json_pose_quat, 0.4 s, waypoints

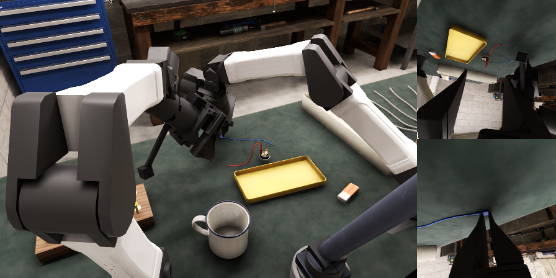R 484 -13 814, 46 -31 -83, 58 81 1, 8. L 294 112 936, 16 -66 -73, 98 22 1, 59. Camera -207 270 1365, 75 -26 -61, -36 -93 -4
{"right": {"position": [0.484, -0.013, 0.814], "rotation": [0.277, 0.294, 0.911, -0.083], "gripper": 0.008}, "left": {"position": [0.294, 0.112, 0.936], "rotation": [0.289, 0.584, 0.725, -0.225], "gripper": 0.059}}

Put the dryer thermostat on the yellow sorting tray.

{"right": {"position": [0.442, -0.061, 0.949], "rotation": [0.149, 0.327, 0.933, 0.024], "gripper": 0.000}, "left": {"position": [0.298, 0.097, 0.935], "rotation": [0.286, 0.584, 0.725, -0.225]}}
